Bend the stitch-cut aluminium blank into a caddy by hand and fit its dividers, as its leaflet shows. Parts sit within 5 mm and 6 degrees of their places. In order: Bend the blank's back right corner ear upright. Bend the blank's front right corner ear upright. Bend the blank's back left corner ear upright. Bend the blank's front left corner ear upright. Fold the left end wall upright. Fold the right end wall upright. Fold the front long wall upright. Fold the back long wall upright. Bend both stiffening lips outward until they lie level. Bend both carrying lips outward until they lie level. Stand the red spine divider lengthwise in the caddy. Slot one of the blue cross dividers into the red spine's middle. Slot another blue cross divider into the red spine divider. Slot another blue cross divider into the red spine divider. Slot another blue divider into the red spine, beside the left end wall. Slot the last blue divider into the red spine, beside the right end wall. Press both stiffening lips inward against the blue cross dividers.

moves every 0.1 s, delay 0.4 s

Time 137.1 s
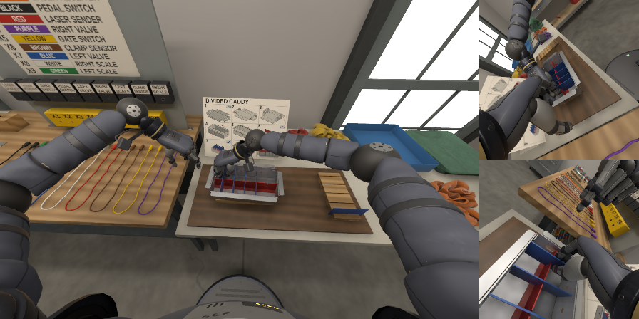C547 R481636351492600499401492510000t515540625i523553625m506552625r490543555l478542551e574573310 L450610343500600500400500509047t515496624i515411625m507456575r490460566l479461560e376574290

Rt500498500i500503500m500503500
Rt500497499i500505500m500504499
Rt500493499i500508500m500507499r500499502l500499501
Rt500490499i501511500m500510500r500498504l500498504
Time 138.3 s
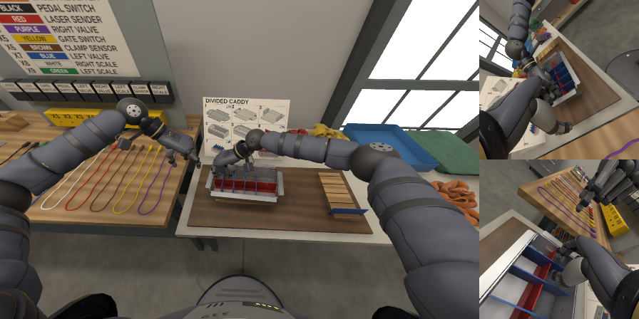C547 R481636351492600500401492510024t515528624i523569625m507565625r490541563l479540557e574573311 L450610343500600500400500509047t515496624i515411625m507456575r490460566l479461560e376574290

Rl500499501
Ri500498500
Ri500498500
Ri500498500
Ri500498500
Ri500498499
R500501500
R500502501
Ri500499500
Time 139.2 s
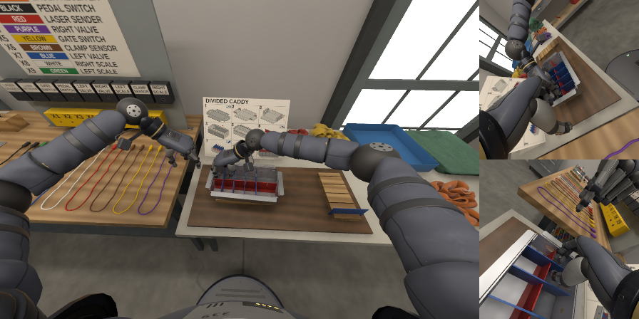C547 R481636351492600499401492510023t515528624i524567626m507566625r490540566l478539560e574573310 L450610343500600500400500509047t515496624i515411625m507456575r490460566l479461560e376574290

hold
Ri500500501m500501501
Rt500501500m500500501
Rt500504499i500499500m500499500l501500499
R500499499t500501500i500499500l501500500
R500498500
R500496500
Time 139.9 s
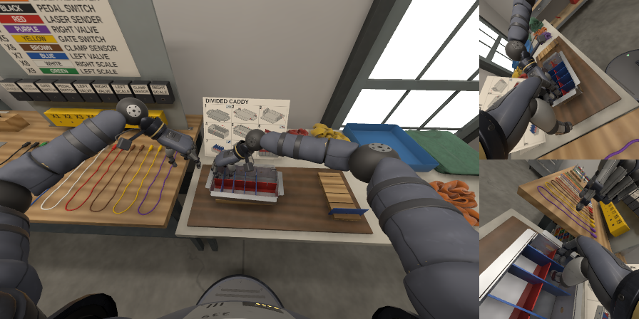C547 R481637351492600500401492510022t515528624i524565626m507565625r490540566l478539560e574573311 L450610343500600500400500509047t515496624i515411625m507456575r490460566l479461560e376574290

R500487500
R501475500m500501500
R514471497500505500500e519478498
R532477491500511500500e537475491
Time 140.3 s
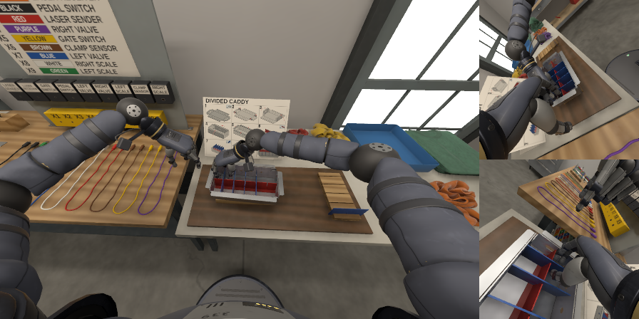C547 R481636351492600499401492510020t515529624i524564626m506564625r490540566l479539560e574573310 L450610343500600500400500509047t515496624i515411625m507456575r490460566l479461560e376574290

R547487487500516500500e550476482
R553495485500518500500e550481477
R554499485499519500500e549484472
R553501485499519500500e545489469
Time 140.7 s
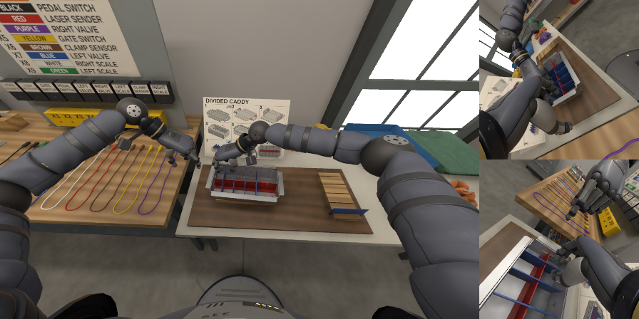C547 R485627350492600500401492515021t515529624i524564626m507565625r490540566l479539560e578568310 L450610343500600500400500509047t515496624i515411625m507456575r490460566l479461560e377574290

R553500485500519499500e543491465
R554500485499519499500e542496460
R554500486499519500500e537501458
R554501485499519500500e534502455
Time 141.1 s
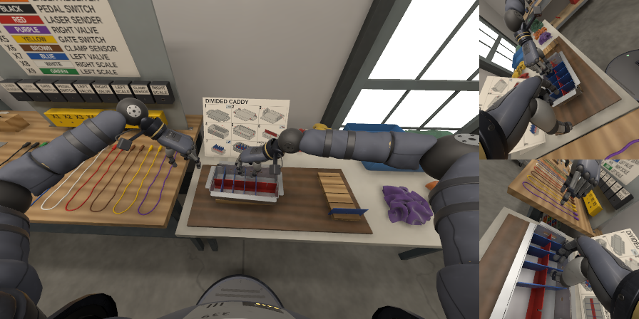C547 R504624344492600502408492537021t515529624i524564626m507565625r490540566l479539560e599559300 L450610343500600500400500509047t515496624i515411625m507456575r490460566l479461560e376574290

R554501485500519499500e532500452
R554502486500519499500
R553503486500519499500
R553505485499519499500
